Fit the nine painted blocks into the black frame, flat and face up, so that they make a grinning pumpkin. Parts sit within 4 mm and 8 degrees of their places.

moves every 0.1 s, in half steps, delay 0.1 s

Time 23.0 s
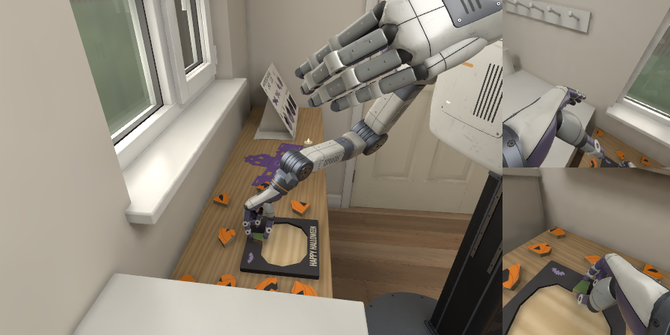C530 R500649415494590458400498508014t515525624i516565625m507544570r490541562l478539556e594611483 L529519339453565560582508557096t515512623i521394624m504394625r487393622l472396602e594543264

R500500500
hold
hold
Rt501502500i500498500
R500502500t500501500i500501500
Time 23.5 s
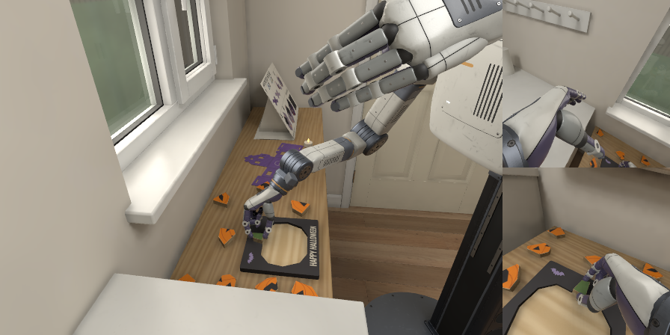C530 R500649415494590458400498508014t515525624i516565625m507544570r490541562l478539556e594611483 L529519339453565560582508557096t515512623i521394624m504394625r487393622l472396602e594543264

Rt500498500i500502500
Rt500496500i500504500
Rt500489500i500511500m500500501r500500501l500500501
Rt500481500i500521500m500500502r500500502l500500502
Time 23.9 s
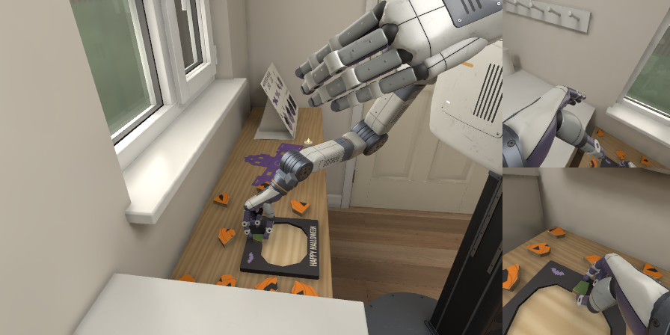C530 R500649415494590458400498508021t515520625i516570626m507543570r490541562l478539556e594611483 L529519339453565560582508557096t515512623i521394624m504394625r487393622l472396602e594543264

Rt500485500m500500504
Rr500500502l501500502
hold
Rr500499501
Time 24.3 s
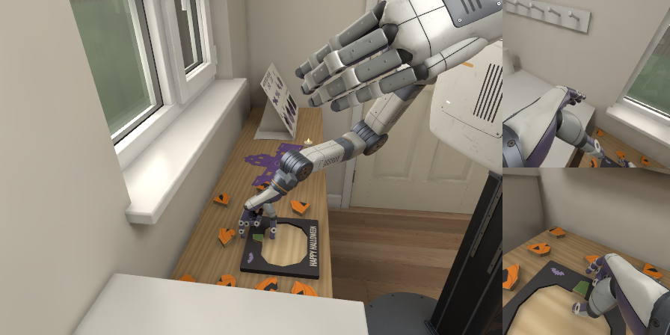C530 R500649415494590458400498508045t515505625i516588625m507543574r490541565l479539559e594611483 L529519339453565560582508557096t515512623i521394624m504394625r487393622l472396602e594543264

Rm500500501r500499501l500500501
hold
R500494500r500500501
R500482500
R500468504
R501456510500502500500
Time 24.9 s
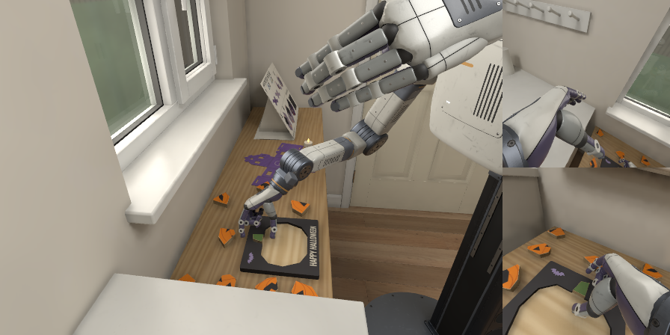C530 R500646415494590458400497509045t515505625i516588625m507543574r490540566l479539560e594610484 L529519339453565560582508557096t515512623i521394624m504394625r487393622l472396602e594543264

R504460524500508500500
R507474546500516500500
R513490573502524500500
R517496597502532500500
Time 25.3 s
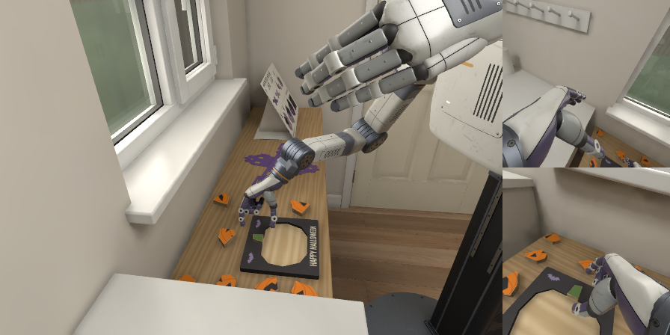C530 R501640421491590458401497516045t515505625i516588625m507543574r490541566l479539560e598610487 L529520339453565560582507557096t515512623i521394624m504394625r487393622l472396602e594543264

R520500613502536498500e557492536
R520502619502540498500e557488536
R518500619502540498500
R520500621504542498500
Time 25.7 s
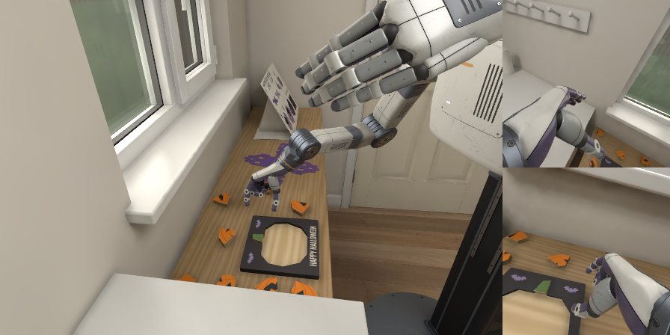C530 R505640443482591463408498539045t515505625i516588625m507543574r490541566l479539560e609608494 L529519339453565560582508557096t515512623i521394624m504394625r487393622l472396602e594543264

R520500619504540500500
R520502617502540500500
R517508605502536498500
R514520587502530498500e528494506
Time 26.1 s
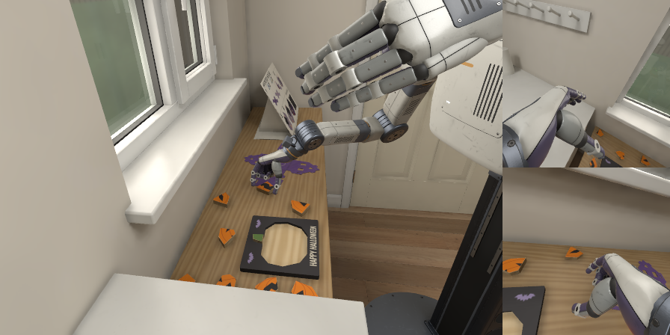C530 R508640466473591470422498563045t515505625i516588625m507543574r490541566l479539560e618606497 L529519339453565560582508557096t515512623i521394624m504394625r487393622l472396602e595543264

R510528563502522498500
R507528540502512500500
R503520520502506500500
hold
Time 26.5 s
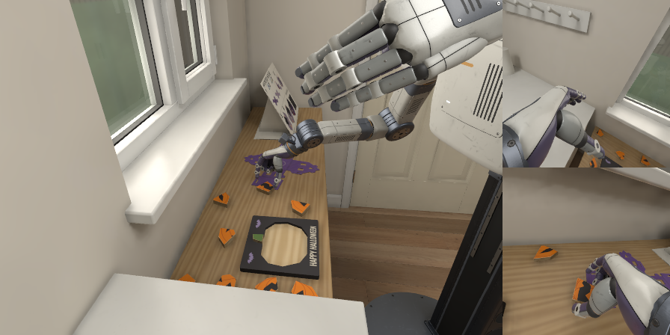C530 R510645478471592474431498572045t515505625i516588625m507543574r490541566l479539560e622606497 L529519339453565560582508557096t515512623i521394624m504394625r487393622l472396602e594543264

hold
hold
R500512498t500503500i499495500
R500524498500502500500
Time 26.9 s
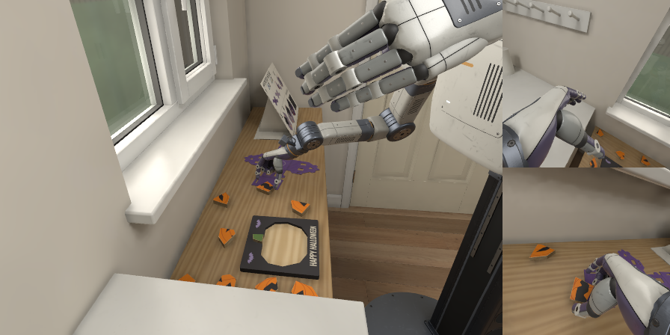C530 R510646478470592475431498572045t515506625i515587625m507543574r490541566l479539560e622606496 L529519339453565560582508557096t515512623i521394624m504394625r487393622l472396602e594543264

R500530498t500503500i500495500
R500522500t500503500i500495500
R500512500t500503500i500495500
Rt500503500i500495500
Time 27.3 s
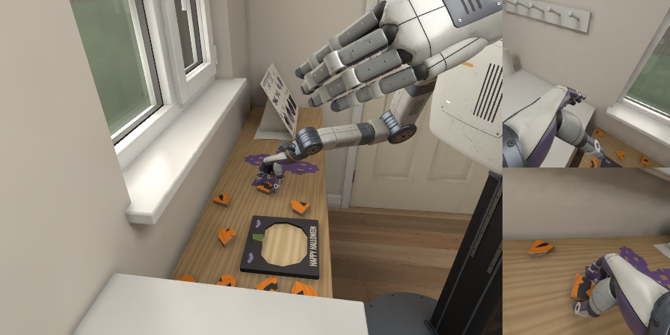C530 R510651478470592475432498573036t515510625i515580625m507543574r490541566l479539560e622607494 L529519339453565560582508557096t515512623i521394624m504394625r487393622l472396602e594543264

Rt500503500i500495500
Rt500503500i500495500
Rt500504500i500495500
Rt500504500i500495500
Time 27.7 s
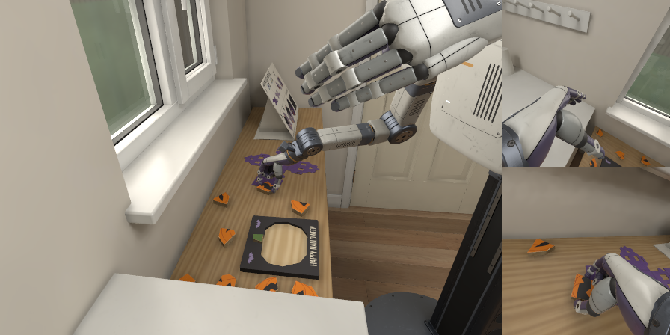C530 R510651478470592475432498573030t515513625i515574626m507543574r490541566l479539560e622607494 L529519339453565560582508557096t515512623i521394624m504394625r487393622l472396602e594543264

Rt500504500i500498500
Ri501496499m500500499r500500499l500500499
Rm500500497r500500498l500500498
Rt501504499i501495499r500500497l500500497
Rm500500497r500500497
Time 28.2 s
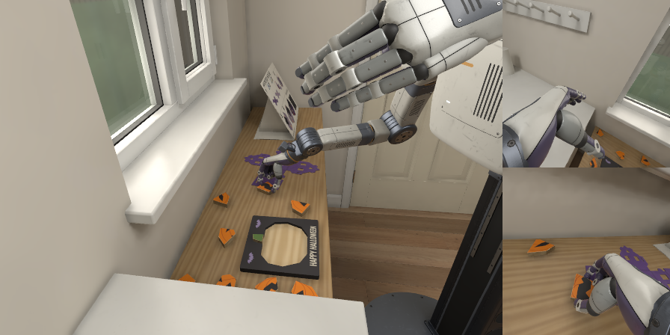C530 R510651478470592475432498573030t515514625i515573625m507544572r490540564l478539558e622607494 L529519339453565560582508557096t515512623i521394624m504394625r487393622l472396602e594543264

R500494500
R500484500
R500468498500498500500
R501456492500494500500
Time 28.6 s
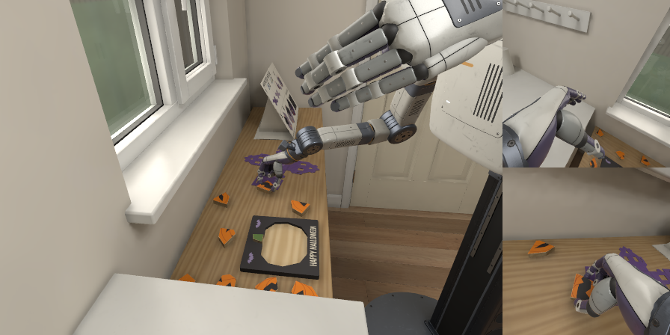C530 R510648478470592475432498573029t515514624i516573625m507543570r490540562l478539557e622607495 L529519339453565560582508557096t515512623i521394624m504394625r487393622l472396602e594543264

R505456480500484500500
R507462463498468500500e495470546
R512474443498452500500e492458561
R517488425498436500500
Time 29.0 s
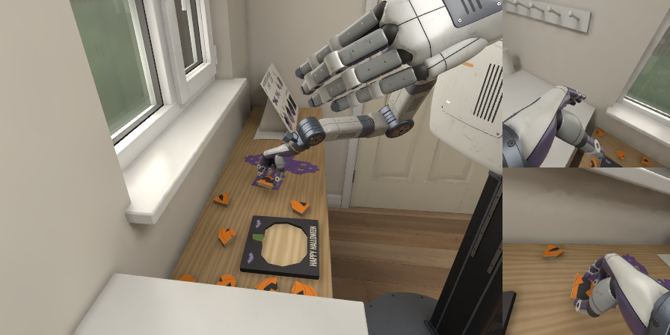C530 R511640471476592469419498559029t515514624i516573625m507543570r490540562l478539557e621602503 L529520339453565560582508557096t515512623i521394624m504394625r487393622l472396602e594543264

R520498410498424500500
R519500402498418500500
R519498400496416500500
R519500400496416498500
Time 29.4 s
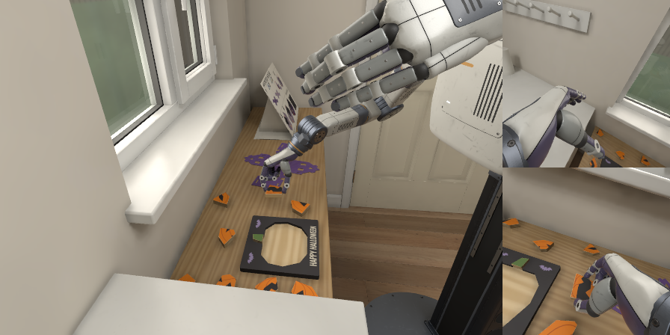C530 R516640452495592461400498510029t515514624i516573625m507543570r490540562l478539557e612591515 L529519339453565560582508557096t515512623i521394624m504394625r487393622l472396602e594543264

R519500400496418498500
R519498400498418498500
R519498400498418500500
R519498396498416500500e411516460
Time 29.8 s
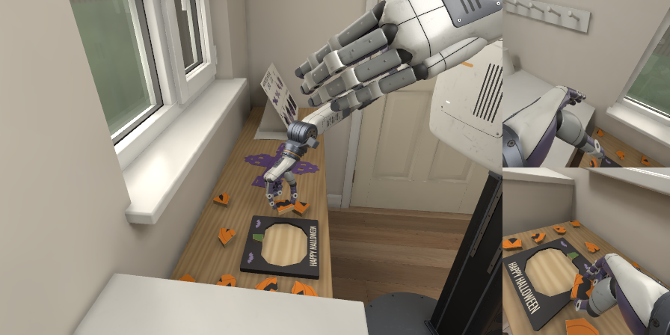C530 R522640431520591464413499450029t515514624i516573625m507543570r490540562l478539557e594584518 L529519339453565560582508557096t515512623i521394624m504394625r487393622l472396602e594543264

R521500394496418498500
R521498394496418498500
R519502402498426498500
R516508419500438498500
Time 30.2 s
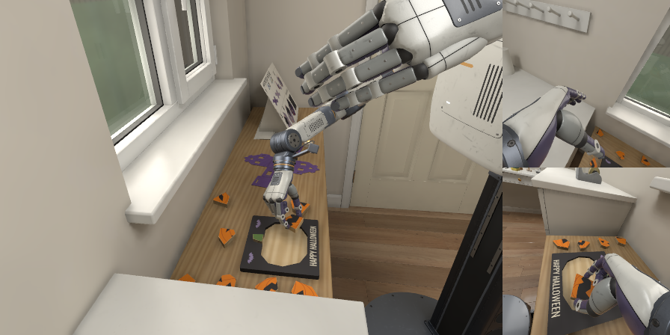C530 R526641412536591478449499414029t515514624i516573625m507543570r490540562l478539557e578591504 L529519339453565560582508557096t515512623i521394624m504394625r487393622l472396602e594543264

R512516441500456498500
R508520465498472500500
R503518484
R502510496500496500500
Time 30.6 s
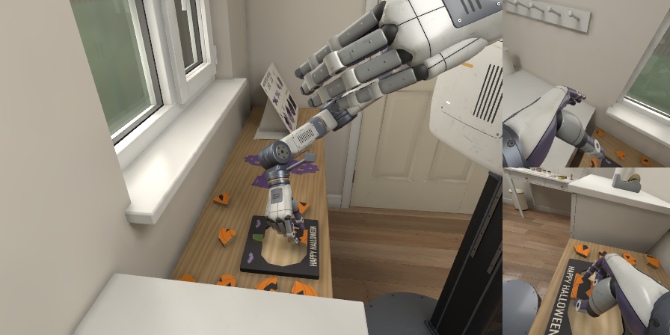C530 R528644406540590484465499406029t515514624i516573625m507543570r490540562l478539557e572594495 L529520339453565560582508557096t515512623i521394624m504394625r487393622l472396602e594543264

hold
hold
hold
R496502498502502502500
R494506496502502504500
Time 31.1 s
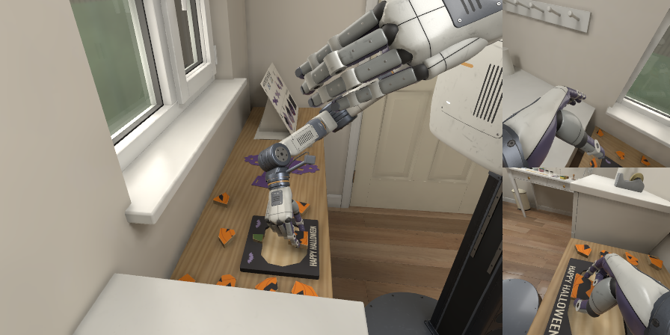C530 R528644406540590485465499406029t515514624i516573625m507543570r490540562l478539557e571594495 L529519339453565560582508557096t515512623i521394624m504394625r487393622l472396602e594543264

R496512496
R500516498
R500524500502500500500
R500524500
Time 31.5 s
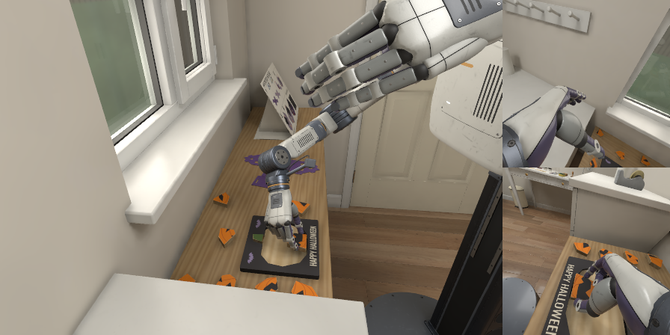C530 R527648405538591486465500406029t515514624i516573625m507543570r490540562l478539557e571595494 L529519339453565560582508557096t515512623i521394624m504394625r487393622l472396602e594543264

R502518500
hold
R504502500
hold
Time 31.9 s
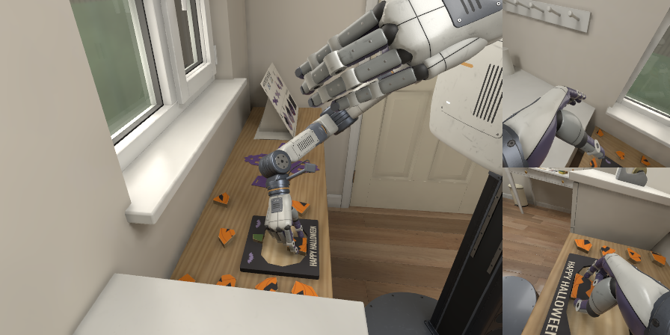C530 R527650405538591486465500406029t515514624i516573625m507543570r490540562l478539557e572596493 L529519339453565560582508557096t515512623i521394624m504394625r487393622l472396602e594543264

R502500500
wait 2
Rt500502500i500498500
R500502500t500499500i500499500
Rt500498500i500502500
R500498500t500496500i500504500
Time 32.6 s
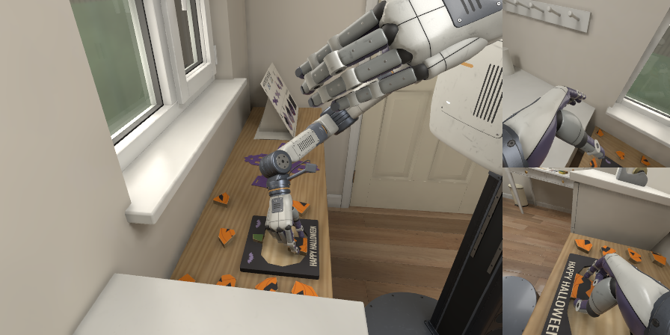C530 R528650405538591486465500406031t515513624i515574625m507543570r490540562l478539557e572596493 L529519339453565560582508557096t515512623i521394624m504394625r487393622l472396602e594543264

R500486500t500490500i500514500m500500501r500500501l500500501
R500474500t500492500m500500502r500500502l500500502
R496462498500500504500t500496500m500500503
R488456495499502508500r500500502
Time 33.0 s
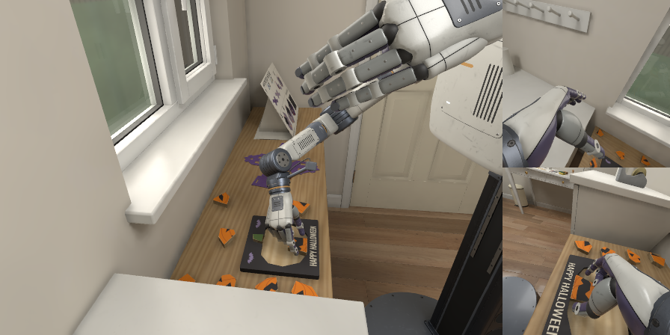C530 R528647405538591486465500406045t515505624i515587625m507543572r490540564l478539558e571595494 L529519339453565560582508557096t515512623i521394624m504394625r487393622l472396602e594543264

R467458486499504520500m500500502r500500502l501500501
R448468478500508532500
R426480467501512544500
R411488458503514550500
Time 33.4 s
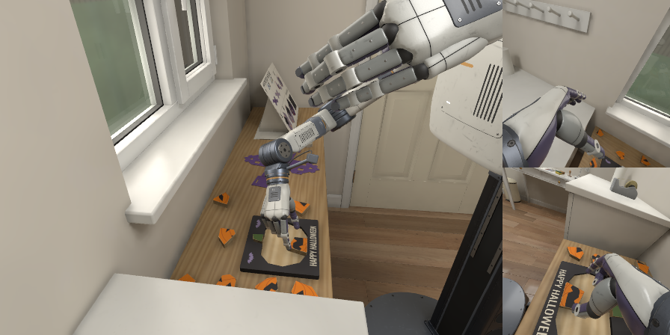C530 R520640402523596485462494408045t515505624i515588625m507543574r490540566l479539559e569594493 L529519339453565560582508557096t515512623i521394624m504394625r487393622l472396602e594543264

R398492453506516554500
R394494451508518552500
R392498449511520547500
R390500450515520539500
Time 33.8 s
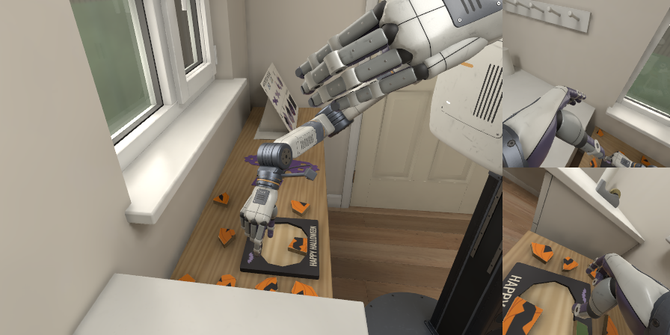C530 R499638393489599488456484412045t515505624i515588625m507543574r490540566l479539559e565596483 L529519339453565560582508557096t515512623i521394624m504394625r487393622l472396602e594543264

R388504448520520533500
R386504448524520526500
R386506448528520522500
R390510450529518516500
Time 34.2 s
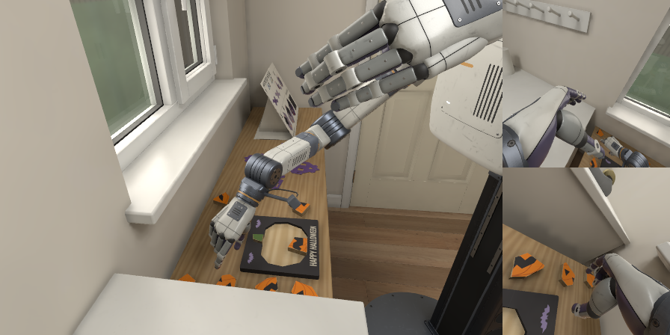C530 R476639384468595504447486416045t515505624i515588625m507543574r490540566l479539559e556596462 L529519339453565560582508557096t515512623i521394624m504394625r487393622l472396602e594543264

R405524455527514512500
R425534463523510508500
R452536477516508505500
R473528488510504501500
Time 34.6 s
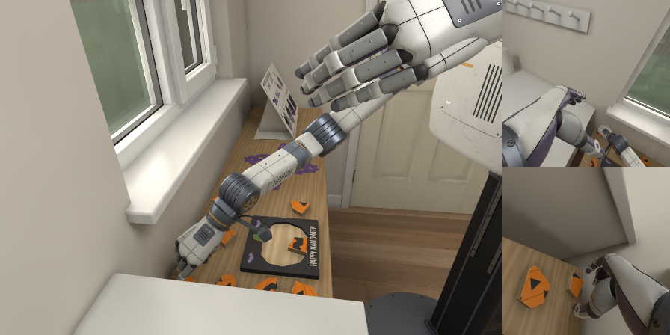C530 R458644376463590523441496420045t515505624i515588625m507543574r490540566l479539559e548587440 L529520339453565560582508557096t515512623i521394624m504394625r487393622l472396602e594543264

R490518497506502502500
hold
hold
hold
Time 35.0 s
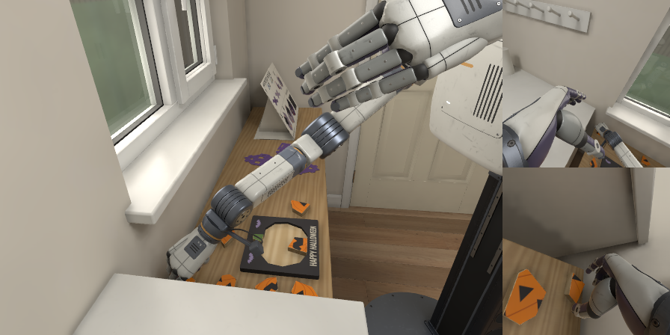C530 R457646376463589526440498420045t515505624i515588625m507543574r490540566l479539559e548586437 L529519339453565560582508557096t515512623i521394624m504394625r487393622l472396602e594543264

hold
R500514500t500505500i500494500
R500528502e497494490
R500532502t500505500e495490490
R500524502t500504500i500495500e496492494
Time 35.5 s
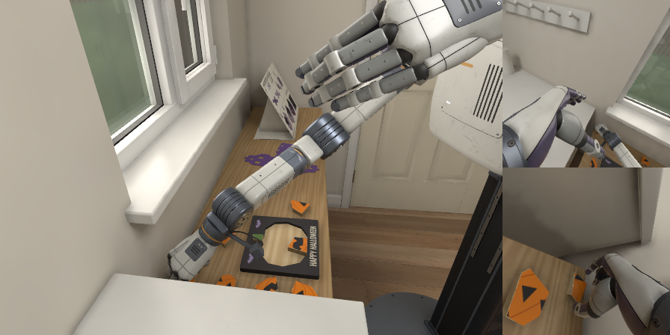C530 R457649376463589526440498420039t515509624i515583625m507543574r490540566l479539559e548585436 L529519339453565560582508557096t515512623i521394624m504394625r487393622l472396602e594543264

Rt500504500i500495500
Rt500504500i500495500
Rt500504500i500495500
R500500500t500504500i500495500
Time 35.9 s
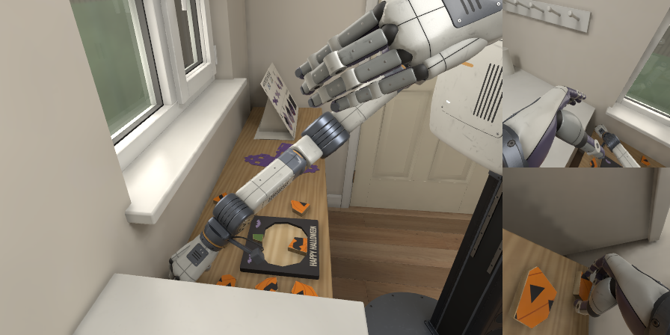C530 R457651376463589526440498420032t515514624i515577625m507543574r490540566l479539559e547585435 L529520339453565560582508557096t515512623i521394624m504394625r487393622l472396602e595543264

Rt500504500i500495500
Rt501500500i500499500
Rt500503500i500497500m500500499r500500499l500500499
Rm500500497r500500497l500500498
Rt500505500i500496500
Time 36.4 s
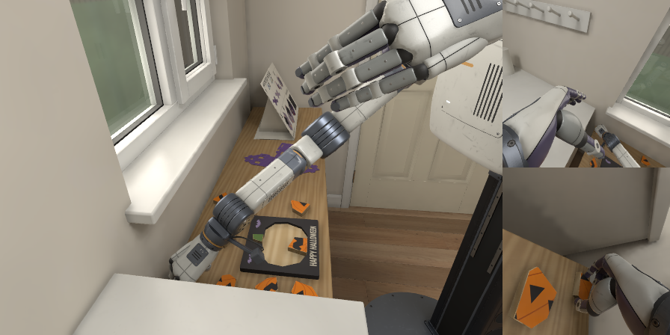C530 R457651376463589526440498420029t515515624i515574626m507543573r491540565l479539558e547585435 L529519339453565560582508557096t515512623i521394624m504394625r487393622l472396602e594543264

Ri500496499m500500497r499500497l500501498
hold
R500494500m500500498r500501499
R500484500
R500470500500498498500
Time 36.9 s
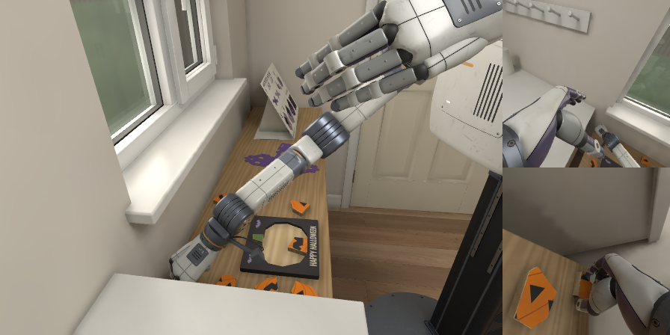C530 R457651376463589526440498420028t515516625i515574625m507543570r490541562l479540556e547585436 L529519339453565560582508557096t515512623i521394624m504394625r487393622l472396602e594543264

R502458502500494498500
R513454509500484500500
R532458522500468500500
R557472538500450500500
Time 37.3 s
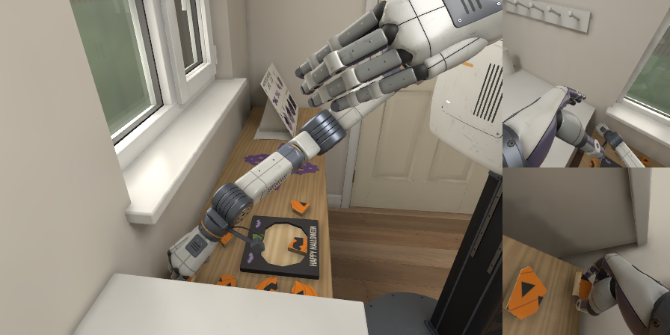C530 R458643377461589523446498416028t515516625i515574625m507543569r490541562l479540556e547586446 L529520339453565560582507557096t515512623i521394624m504394625r487393622l472396602e595543264

R580486551498436498500
R599498561498434498500
R609500565498442498500e530494638
R613500566500458498500e539494628
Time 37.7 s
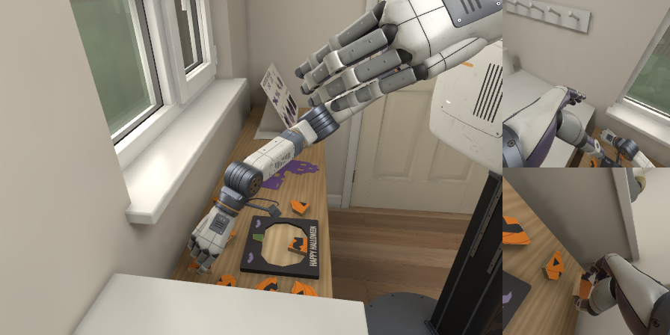C530 R477640387454589504487498401028t515516625i515574625m507543569r490541562l479540556e551587472 L529519339453565560582507557096t515512623i521394624m504394625r487393622l472396602e595543264

R613502564500478498500e550498613
R613502564500490498500
R611502562
R600504557
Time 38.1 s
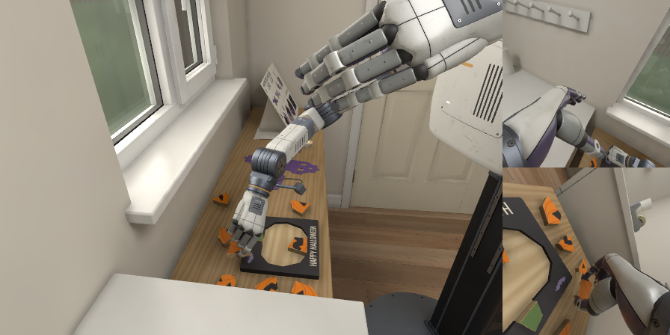C530 R498640400454589499498498400028t515516625i515574625m507543569r490541562l479540556e561587493 L529519339453565560582508557096t515512623i521394624m504394625r487393622l472396602e594543264

R586514548
R559520534
R535522520
R517518509
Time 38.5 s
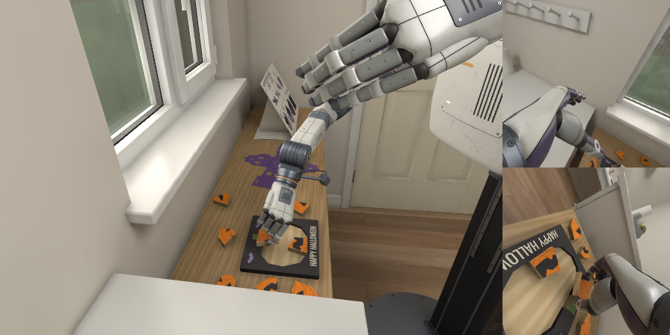C530 R511642407455589499498498400028t515516625i515574625m507543569r490541562l479540556e570587502 L529519339453565560582508557096t515512623i521394624m504394625r487393622l472396602e594543264

R506510504
Rt499504499i501496500l500500499
hold
hold
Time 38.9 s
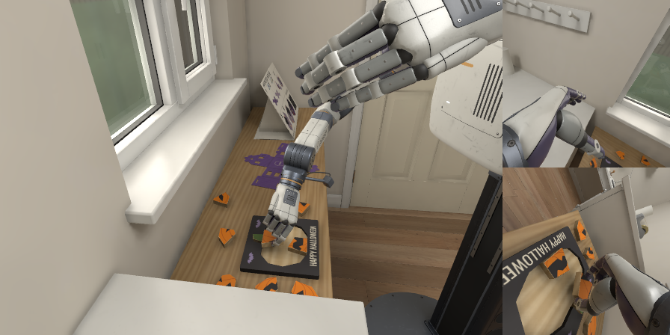C530 R512644408455589499498498400028t515516624i515574625m507543569r490541562l478540556e571587503 L529519339453565560582508557096t515512623i521394624m504394625r487393622l472396602e594543264

R502504500502500502500
R502508500502500506500
R504514500
R502516500
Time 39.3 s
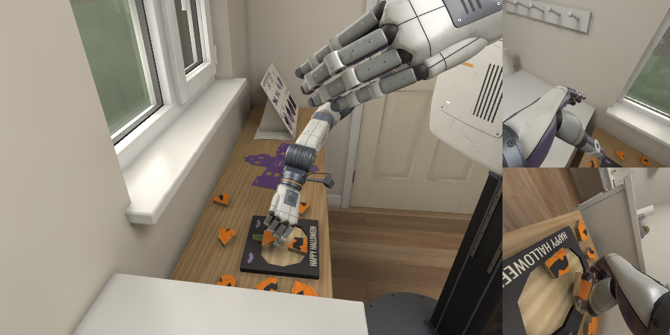C530 R512645408453588500498499400028t514516624i515574626m507543569r490541562l478540555e572589502 L529520339453565560582508557096t515512623i521394624m504394625r487393622l472396602e594543264

R500522500
R500524500
R498518500
R496508500
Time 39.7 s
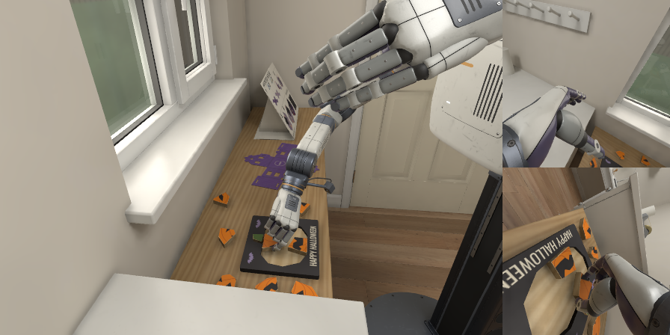C530 R512649408453588500498499400028t514516624i515574626m507543569r490541562l478540555e573590501 L529519339453565560582508557096t515512623i521394624m504394625r487393622l472396602e594543264

hold
R496500500t501504500
hold
hold
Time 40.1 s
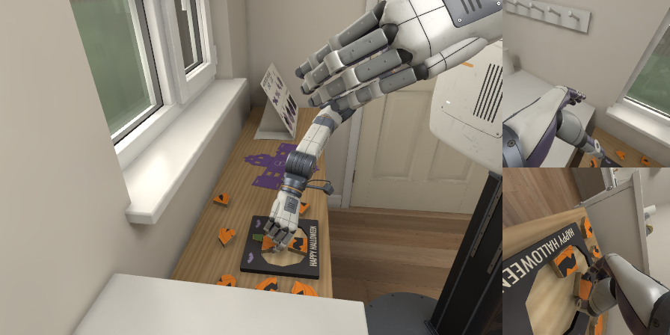C530 R512650408453588500498499400028t514516624i515574626m507543569r490541562l478540555e572590501 L529519339453565560582508557096t515512623i521394624m504394625r487393622l472396602e594543264

hold
Ri500497500
R500502500t500501500i500499500
Rt500499500i500501500
R500498500t500496500i500503500
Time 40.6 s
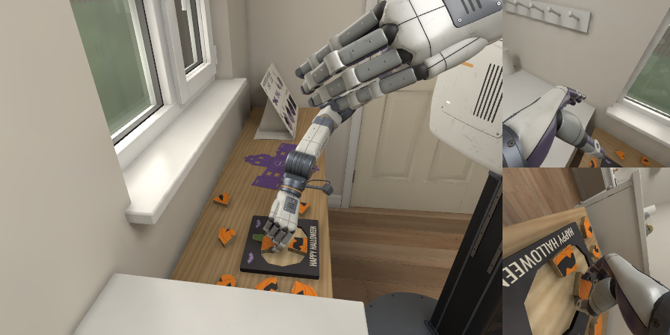C530 R511650408453588500498499400029t515515624i515575626m507543569r490541562l478540555e572590501 L529519339453565560582508557096t515512623i521394624m504394625r487393622l472396602e594543264

R502486500t500495500i500505500
R500474500t500487500i500515500m500500502r500500502l500500502
R502462496502502498500t500491500i500513500m500500504l500499503
R503454488504508494500r500499503l501499503
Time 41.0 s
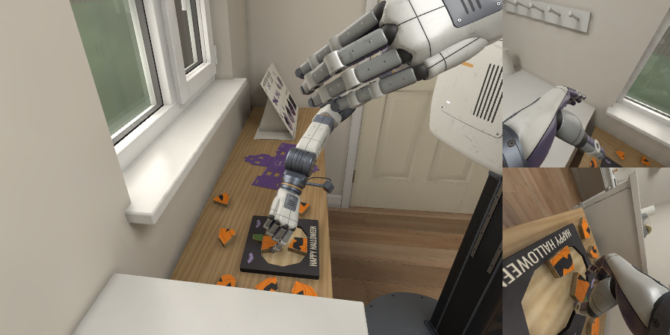C530 R512646407453588501497499400046t514505624i515588626m507543571r490541563l478540557e572589502 L529519339453565560582508557096t515512623i521394624m504394625r487393622l472396602e594543264

R508458469509522487500m500500503r500500502
R512468447515538481500r500500502
R521480424519554479500r500500501l500500501
R526488410519568483500
